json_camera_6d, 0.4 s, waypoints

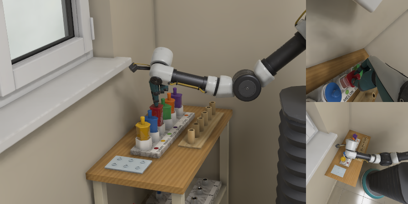R 11 0 1925, 4 94 34, -13 -33 93, 3, tips 15 33 125, 16 58 126, 6 44 64, -10 42 57, -21 41 52. Base. Camera 809, -5 -94 -34
{"arm": {"position": [0.011, 0.000, 1.925], "rotation": [-0.990, 0.086, -0.111, -0.133, -0.334, 0.933], "gripper": 0.003, "thumb": [0.015, 0.033, 0.125], "index": [0.016, 0.058, 0.126], "middle": [0.006, 0.044, 0.064], "ring": [-0.010, 0.042, 0.057], "little": [-0.021, 0.041, 0.052]}, "base": [0.000, 0.000, 0.000]}

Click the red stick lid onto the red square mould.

{"arm": {"position": [0.012, 0.020, 1.932], "rotation": [-0.990, 0.086, -0.111, -0.133, -0.333, 0.934], "gripper": 0.000, "thumb": [0.016, 0.042, 0.122], "index": [0.017, 0.050, 0.123], "middle": [0.006, 0.044, 0.064], "ring": [-0.010, 0.042, 0.057], "little": [-0.021, 0.040, 0.053]}, "base": [0.000, 0.000, 0.000]}
